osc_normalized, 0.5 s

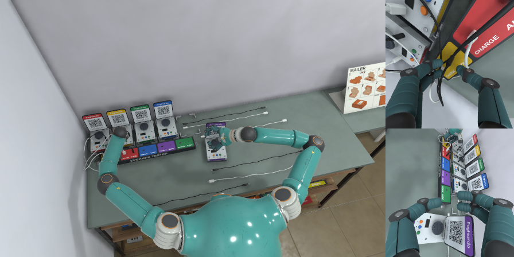R 497 -31 245, 45 70 -55, 76 2 64, 25, tips 0 -22 129, 12 20 130, -12 20 130. L 629 480 74, 14 37 -92, -81 -49 -32, 24, tips 0 21 145, 12 -21 146, -12 -20 147. Base. Camera -250 200 1388, 58 -12 -80, -22 -97 -1

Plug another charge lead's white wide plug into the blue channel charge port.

[-0.002, -0.002, 0.031, 0.000, 0.000, 0.000, 0.60, 0.000, 0.000, 0.000, 0.000, 0.000, 0.000, 0.000, 0.000, 0.000, 0.033, -0.043, 0.132, 0.000, 0.000, 0.000, 0.61, 0.000, 0.000, 0.000, 0.000, 0.000, 0.000, 0.000, 0.000, 0.000, 0.000, 0.000, 0.000]
